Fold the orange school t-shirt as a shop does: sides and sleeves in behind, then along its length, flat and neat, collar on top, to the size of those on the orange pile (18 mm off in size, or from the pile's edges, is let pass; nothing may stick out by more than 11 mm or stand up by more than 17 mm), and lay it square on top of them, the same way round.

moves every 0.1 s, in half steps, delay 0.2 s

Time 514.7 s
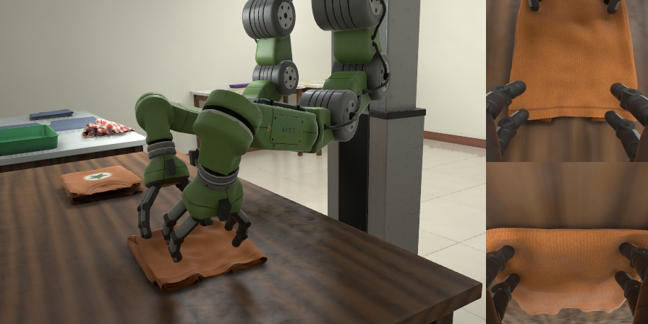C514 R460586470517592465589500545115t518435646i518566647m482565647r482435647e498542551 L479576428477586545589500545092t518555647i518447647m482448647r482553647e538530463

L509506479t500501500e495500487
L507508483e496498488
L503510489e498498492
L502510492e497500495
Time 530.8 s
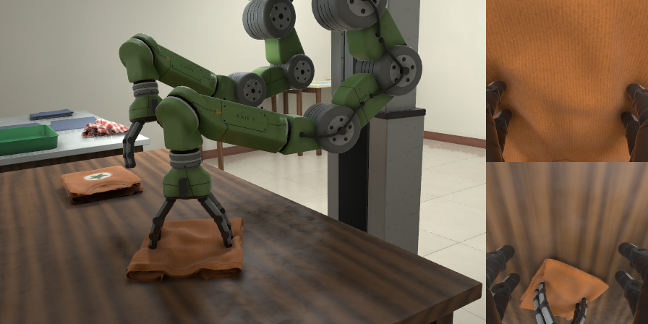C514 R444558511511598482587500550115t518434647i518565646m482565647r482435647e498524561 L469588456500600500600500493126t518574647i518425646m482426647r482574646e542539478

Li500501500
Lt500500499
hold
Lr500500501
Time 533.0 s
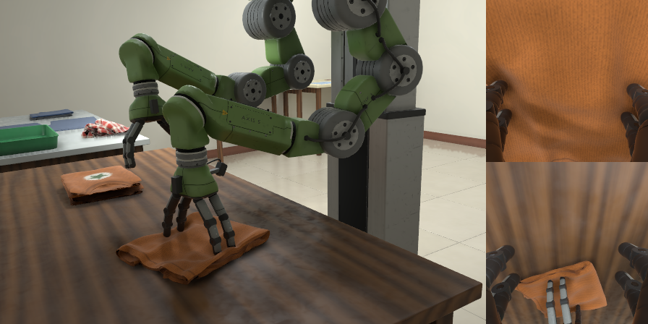C514 R444558511511598482587500550115t518434647i518565646m482565647r482435647e498524561 L472587458500600500573500431126t518574647i518427647m482426647r482574646e545542479

L505500502500522500500i500500499
L504500503500518500500
L504500503500516500500r500499500
L503500501500510500500i500499500
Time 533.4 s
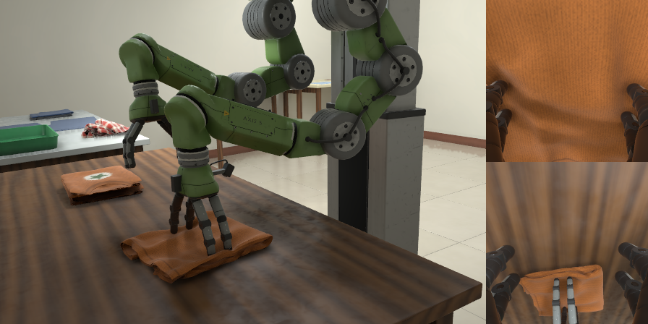C514 R444558511511598482587500550115t518434647i518565646m482565647r482435647e498524561 L473588458500600500558500418126t518574647i518427647m482426647r482574647e545542479

L503500501500506500500
hold
hold
hold
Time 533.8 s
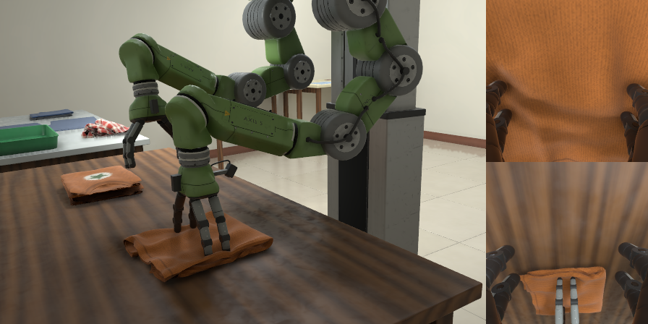C514 R444558511511598482587500550115t518434647i518565646m482565647r482435647e498524561 L473587458500600500551500414126t518574647i518426646m482426647r482574647e545543479

hold
B499500500
B497500500
B496499500
B495499500
R503498501 Li500501501 B495499500
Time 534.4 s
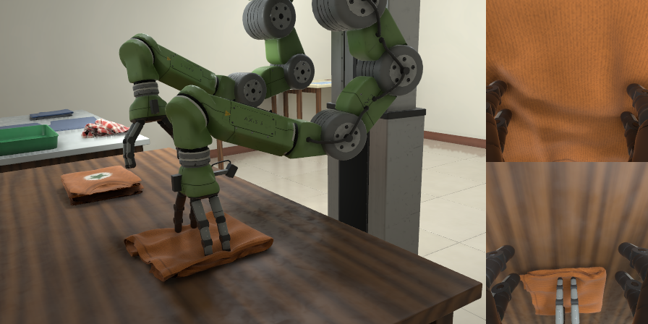C514 R445559511511598482587500550115t518434647i518565646m482565647r482435647e499524561 L474588459500600500550500414126t518574647i518426646m482426647r482574647e546543479

B494499500
B493499500
Lm500499500r500501500 B492499500
B492498500
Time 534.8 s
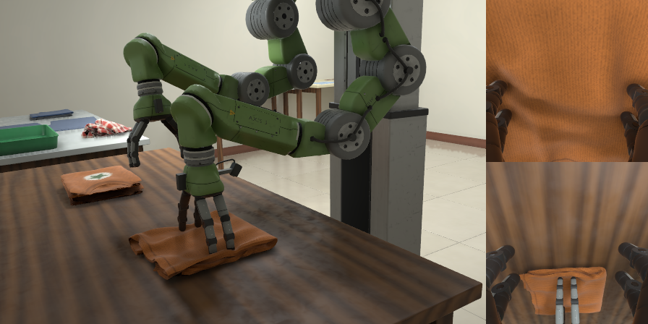C514 R447558512511598482587500550115t518434647i518565646m482565647r482435647e501524563 L476587460500600500550500414126t518574647i518426647m482426647r482574647e548543481

B491498500
Li500500499 B490498500
Lm500501500r500499500 B490498500
B490498500
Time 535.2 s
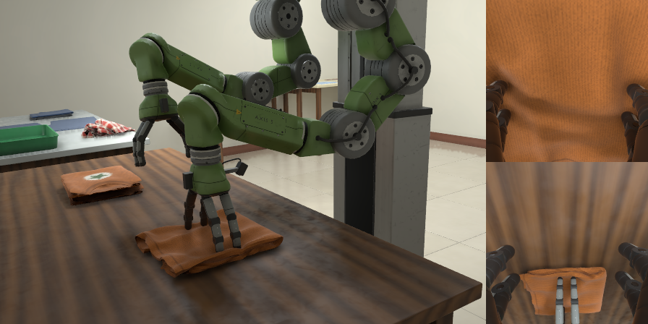C514 R450558514511598482587500550115t518434647i518565646m482565647r482435647e504524564 L479587462500600500550500414126t518574647i518426647m482425646r482575647e551543482

B490498500
B490498500
B490499500
B490499500
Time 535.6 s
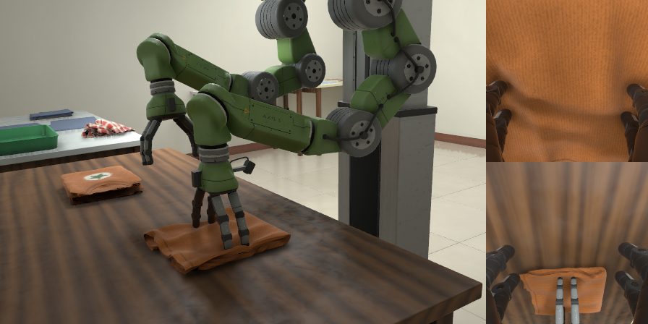C514 R454558516511598482587500550115t518434647i518565646m482565647r482435647e508524567 L483587464500600500550500414126t518574647i518426646m482426646r482574647e555543485

B490498500
B490498500
B490498500
Li500500501 B491498500
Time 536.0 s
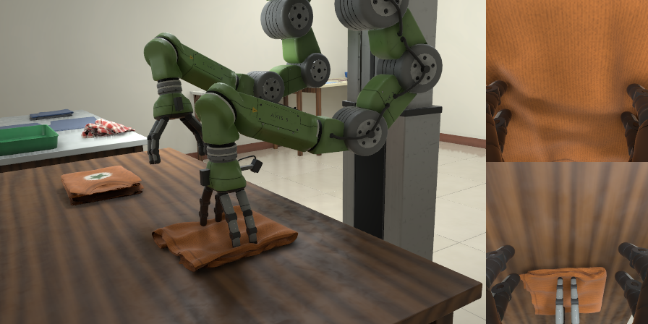C514 R457558518511598482587500550115t518434647i518565646m482565647r482435647e512524569 L486587466500600500550500414126t518574647i518426646m482426646r482574647e559543487

B492499500
B492499500
B493499500
Lm500501501 B494499500
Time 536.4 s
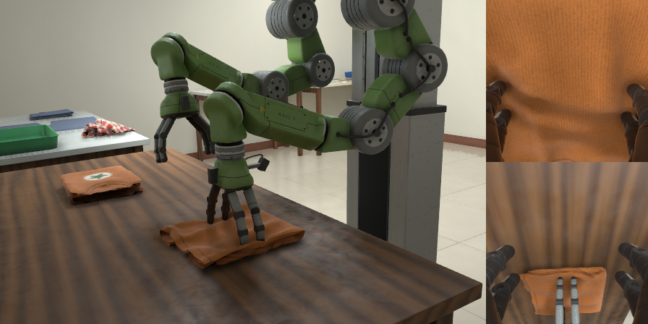C514 R461558521511598482587500550115t518434647i518565646m482565647r482435647e515524571 L490587468500600500550500414126t518574647i518426646m482426646r482574647e562543489

B495499500
B495499500
B496499500
Lm500501500
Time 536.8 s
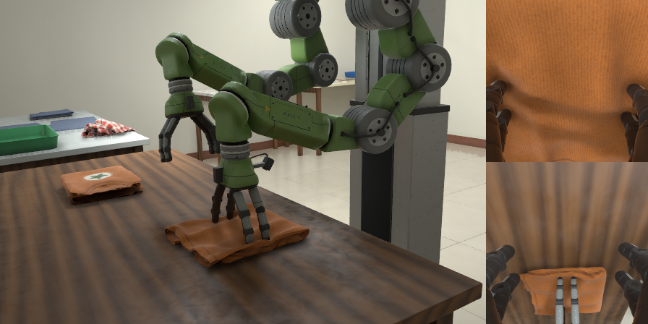C514 R464558522511598482587500550115t518434647i518565646m482565647r482435647e518524572 L493587470500600500550500414126t518574647i518426647m482426647r482574647e565543490

B499500500
Li500500499
B499500500
B498500500
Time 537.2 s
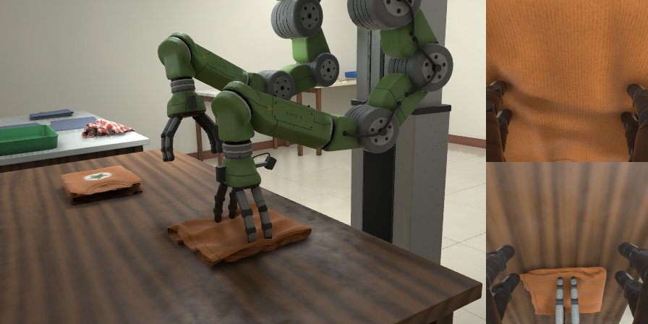C514 R465558523511598482587500550115t518434647i518565646m482565647r482435647e519524573 L494587470500600500550500414126t518574647i518426647m482426647r482574647e566543491

B497499500
B497499500
B496499500
B494499500
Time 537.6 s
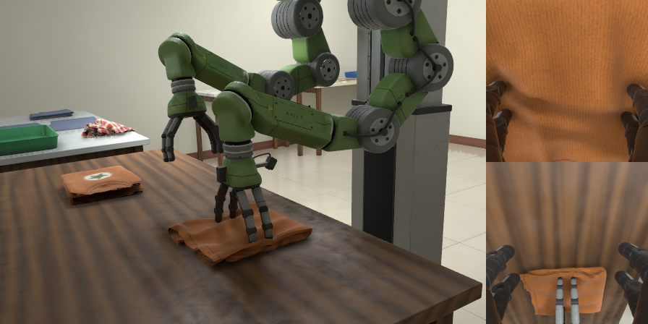C514 R465558523511598482587500550115t518434647i518565646m482565647r482435647e520524573 L494587471500600500550500414126t518574647i518426646m482426647r482574647e567543491

B493499500
B493499500
B493499500
Li500499501 B492498500
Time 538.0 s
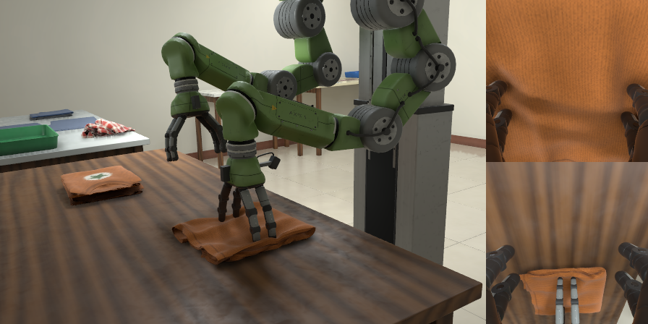C514 R467559524511598482587500550115t518434647i518565646m482565647r482435647e522524575 L496587472500600500550500414126t518574647i518426646m482426647r482574647e569543493

B491498500
Lm500500499 B490498500
Li500501500 B490499500
B490498500
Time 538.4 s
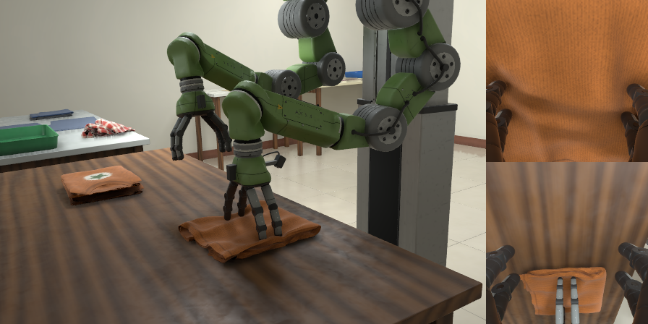C514 R471558526511598482587500550115t518434647i518565646m482565647r482435647e525524577 L500588474500600500550500414126t518574647i518425647m482426647r482574647e572543494

B490498500
Lm500500501 B489498500
B489498500
B490498500
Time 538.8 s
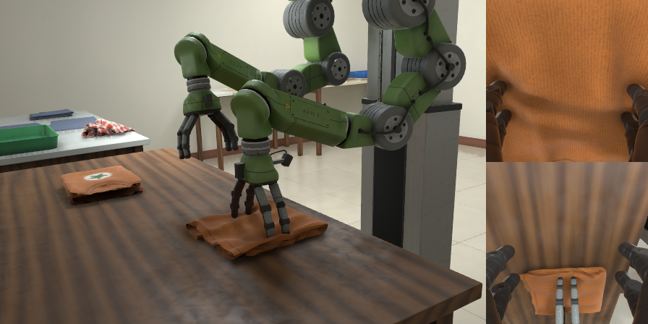C514 R474558528511598482587500550115t518434647i518565646m482565647r482435647e529524579 L503587476500600500550500414126t518574647i518426647m482426646r482574647e576543497

Lt501500500 B490499500
B490499500
B491498500
Li500501500 B492498500
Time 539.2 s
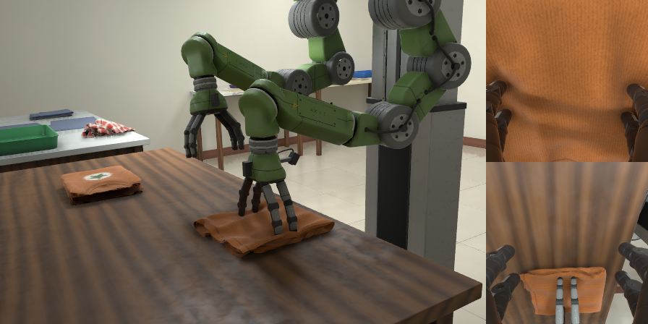C514 R479558531511598482587500550115t518434647i518565646m482565647r482435647e533524581 L508587478500600500550500414126t518574647i518426647m482426647r482574647e580543499

B492499500
B492499500
B493499500
Lt499500500 B494499500
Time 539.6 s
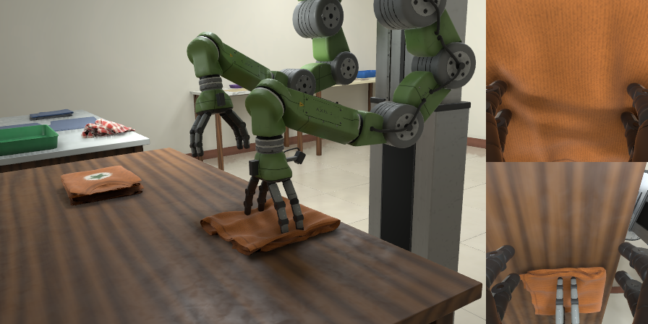C514 R482558533511598482587500550115t518434647i518565646m482565647r482435647e536524583 L511587480500600500550500414126t519574647i518426647m482426647r482574647e583543501

B495499500
B496499500
B497499500
hold
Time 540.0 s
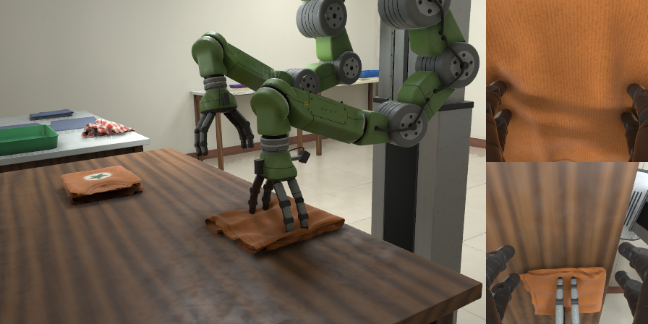C514 R485558534511598482587500550115t518434647i518565646m482565647r482435647e538524584 L513587482500600500550500414126t518574647i518426646m482426647r482574647e586543502

B499500500
B495499500
B484497500
B471495500
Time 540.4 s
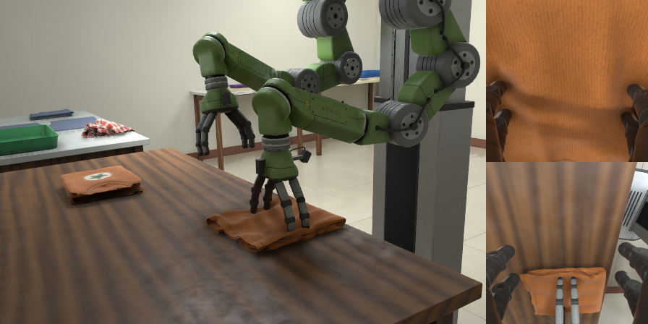C514 R485558535511598482587500550115t518434647i518565646m482565647r482435647e539524585 L514587482500600500550500414126t518574647i518426646m482426647r482574647e586543503

Lt501500500 B466494500
B472495501
B486498501
hold
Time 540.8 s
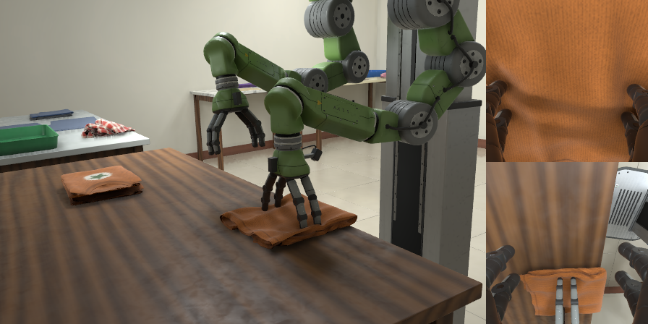C514 R494558540511598482587500550115t518434647i518565646m482565647r482435647e549524590 L523587487500600500550500414126t518574646i518426646m482426647r482574646e596543508

hold
hold
Lt499500500
Lt499499500
